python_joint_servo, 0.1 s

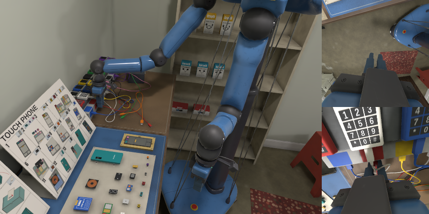R joints -1 30 60 0 -90 23, 606 -207 43, -1 1 -100, -39 -92 0, 15. L joints 46 2 113 0 -115 -92, 323 469 113, 0 0 -100, -72 -70 0, 13. Torso joints 786. Base. Camera 656 936 792, -28 -78 -55, -96 28 8
right.servo_j([-0.013, 0.517, 1.055, 0.006, -1.578, 0.410])
right.gripper.move(0.015)
left.servo_j([0.802, 0.028, 1.970, 0.001, -1.999, -1.602])
left.gripper.move(0.013)
torso.move(0.786)
base.move(0.000, 0.000, 0.000)

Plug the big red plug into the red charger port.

right.servo_j([-0.008, 0.551, 0.995, -0.004, -1.535, 0.405])
right.gripper.move(0.000)
left.servo_j([0.795, 0.030, 1.966, -0.002, -1.999, -1.596])
